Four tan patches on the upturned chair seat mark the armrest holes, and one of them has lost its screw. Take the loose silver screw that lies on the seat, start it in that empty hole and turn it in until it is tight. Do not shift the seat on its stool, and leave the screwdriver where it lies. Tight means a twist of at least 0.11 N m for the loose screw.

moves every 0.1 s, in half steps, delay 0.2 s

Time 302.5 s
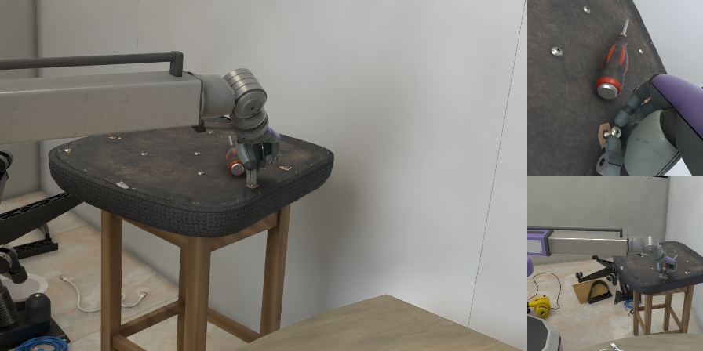C520 R510643624519598498508500600002t517533604i518563605m507536586r491531577l482532568e481592582

hold
hold
R499498498
hold
Rl501500501
R499498498
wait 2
R499498498t500503500i500497499
R499498498500502500500t501505500i501495499
hold
R499498498500504500500t500503500i500501500
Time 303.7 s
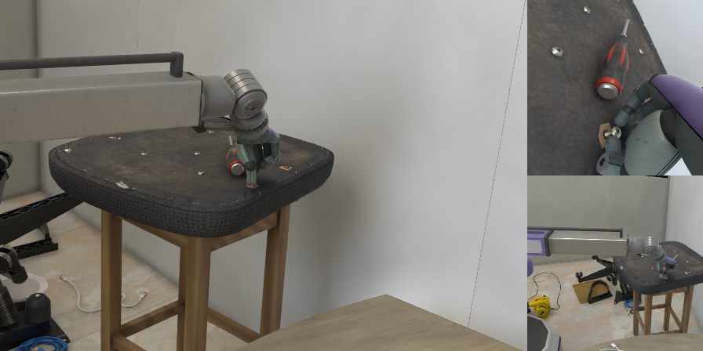C520 R510644623519598498508500600000t517534604i518562604m507536586r491531579l482532570e481593582

R499500498501510502500t500499499i500498499r500500499
R499500498501516504500t500501498i500496498m500499498r500499497l501499498
R499500498502528506500i501495498m500498496r500499496l501499497
R501500497503546508500t501503498m500498496r500499496l501499496
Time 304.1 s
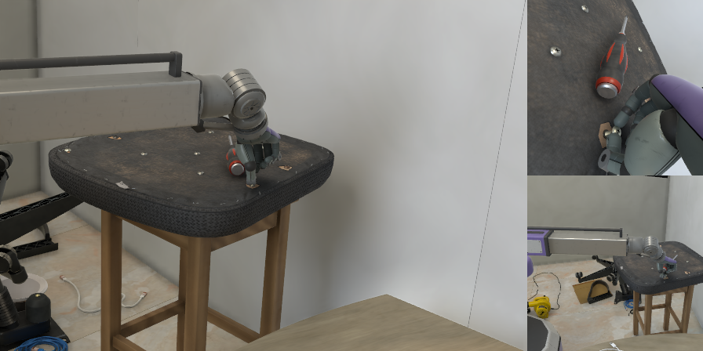C520 R509644623517599498514500599000t517536603i519560604m507536586r491531578l482532570e480593582

R499500496506578513500m500499496r500499496
R499500496509606518500t500502499m500499497r500499496l501500498
R498502497514622517500t500502500m500500497
R498502494519626514500r500500497l501500499
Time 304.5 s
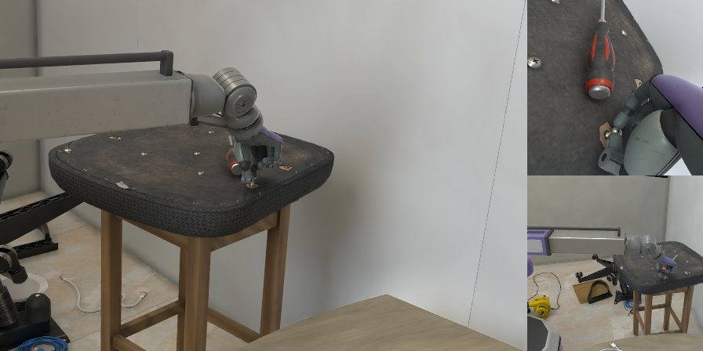C520 R509644623509600495549500587000t518537602i519558603m507534582r492530574l483531566e473592585

R497504495523626509500t500502500i500497500
R497504495523626506500
R495504496524626501500r500500498
R494504499521620496500
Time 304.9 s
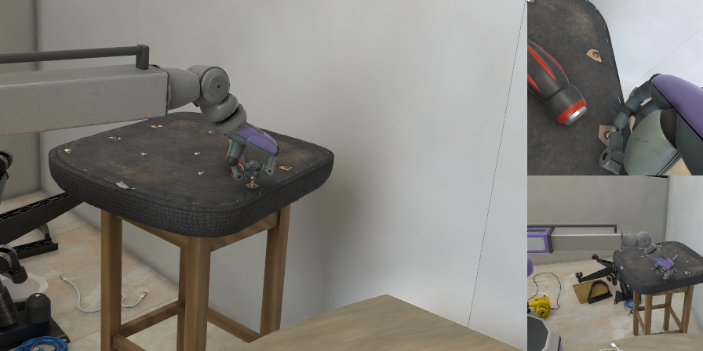C520 R508644623499600507598500521000t517538602i519557602m507534579r492530572l483531564e463593595

R497504499514580496500
R498504501505536497500
R500504500500508500500
hold
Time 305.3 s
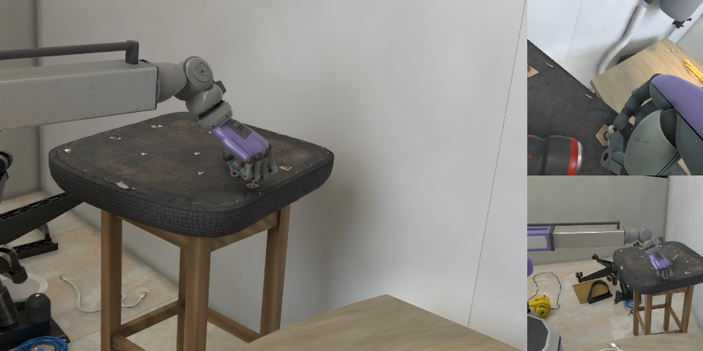C520 R508644623509598518590500457000t517538603i519557603m507534579r492530572l483531564e459594605

hold
R500504500498496501500i500499499r500500499
R500504500498492501500t501500500i501500500r500500501
R500504500497486502500t500499500i500501500r499500500
